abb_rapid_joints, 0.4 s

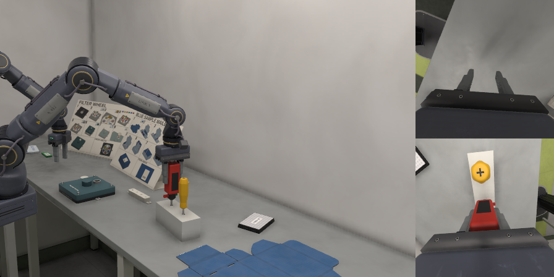R joints 43 31 1 71 -16 65 -103, 417 -581 168, 0 1 -100, -91 41 0, 42. L joints -3 49 5 88 -31 50 -47, 529 153 77, 0 0 -100, 96 27 0, 50. Torso joints 587. Base. Camera -678 -1422 651, 82 52 -24, 55 -84 4
T_ROB_R: MoveAbsJ [42.7,30.6,0.7,71.1,-16.2,65.4,-103.1], vmax, fine, tool0;
T_ROB_R: g_MoveTo 41.8;
T_ROB_L: MoveAbsJ [-2.9,48.8,4.5,87.8,-31.1,49.8,-46.9], vmax, fine, tool0;
T_ROB_L: g_MoveTo 50.5;
Set_torso [587.5];
Set_base [0.0,0.0,0.0];

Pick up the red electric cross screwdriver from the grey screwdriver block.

T_ROB_R: MoveAbsJ [42.6,30.4,0.7,70.8,-16.2,66.0,-103.1], vmax, fine, tool0;
T_ROB_R: g_MoveTo 28.3;
Set_base [0.0,0.1,0.0];
